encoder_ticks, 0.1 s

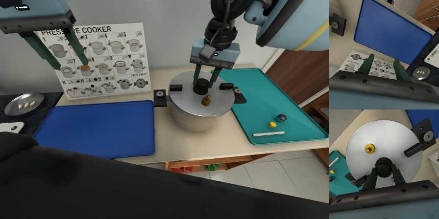R joints 133 21 -91 92 -74 95 -101, 492 -62 179, 1 0 -100, 14 99 0, 39. L joints 143 59 -83 112 116 -112 -94, 397 297 271, 0 0 -100, -46 89 0, 56. Torso joints 422. Base. Camera 178 13 422, 59 11 -80, 18 -98 0
3557,2284,1013,3089,1209,3126,902,39,3676,2721,1099,3323,3372,770,981,56,422,0,0,2048

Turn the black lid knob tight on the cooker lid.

3571,2284,984,3090,1224,3100,1184,30,3670,2723,1096,3325,3369,774,979,56,425,0,0,2048
